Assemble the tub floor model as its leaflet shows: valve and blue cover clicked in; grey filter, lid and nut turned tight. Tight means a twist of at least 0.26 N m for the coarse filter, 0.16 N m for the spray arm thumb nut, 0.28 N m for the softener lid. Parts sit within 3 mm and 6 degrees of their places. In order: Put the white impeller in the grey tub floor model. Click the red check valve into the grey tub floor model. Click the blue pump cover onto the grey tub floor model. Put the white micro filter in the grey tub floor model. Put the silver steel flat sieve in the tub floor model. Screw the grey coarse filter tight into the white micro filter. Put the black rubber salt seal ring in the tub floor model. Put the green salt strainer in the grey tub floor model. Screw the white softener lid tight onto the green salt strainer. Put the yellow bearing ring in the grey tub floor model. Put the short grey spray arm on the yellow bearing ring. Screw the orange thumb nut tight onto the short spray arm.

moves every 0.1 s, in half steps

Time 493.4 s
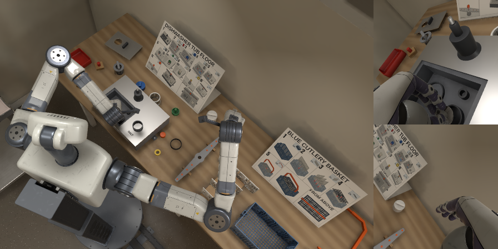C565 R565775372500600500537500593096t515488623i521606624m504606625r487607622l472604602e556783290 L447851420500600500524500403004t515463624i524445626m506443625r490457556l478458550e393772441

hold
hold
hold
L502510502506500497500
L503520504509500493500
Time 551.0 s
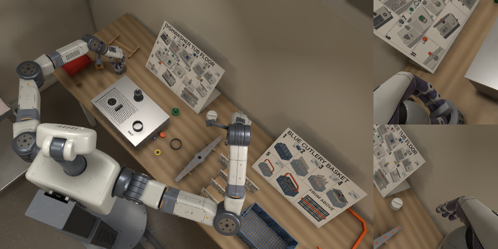C565 R571775370500600500534500594096t515488623i521606624m504606625r487607622l472604602e565782287 L439852495500600500404500472009t515467625i524441625m506443626r490459566l478461559e359792433

Lt501492498i500502499m500504498
Lt501483495i499504498m500508497r500500497l501499498
Lt502476491i498508497m500511495
Lt502478492i498509497r500500497l501499497
Li498510497m499512495r500500497
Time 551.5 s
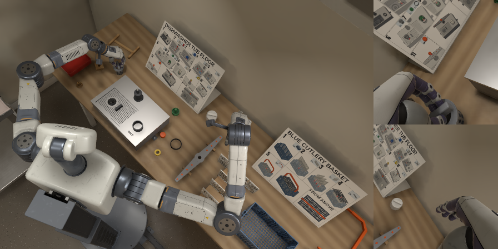C565 R571775370500600500534500594096t515488623i521606624m504606625r487607622l472604602e565782287 L439852495500600500404500472007t516464624i524442625m507443625r490459563l479460557e359792433

Li498510496l500500498
L500488500r500500497l500500498
L500458500
L500422498500496500500t502478491r500499497l500499498e490456501
L501394490500492500500e483436496
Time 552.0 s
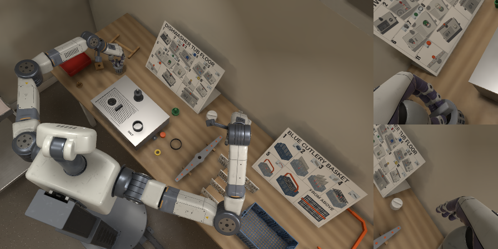C565 R571775370500600500534500594096t515488623i521606624m504606625r487607622l472604602e565782287 L439845495500600500404500471007t515465624i523442625m507444626r490459559l478460554e358788433

L499392472500482502500r500499498l500499498e471422489
L498422446500462502500e449420478
L495456424500446500500e442420470
L494478412500440498500r500499499l500499499e452426469
L496488410498440498500e467442474
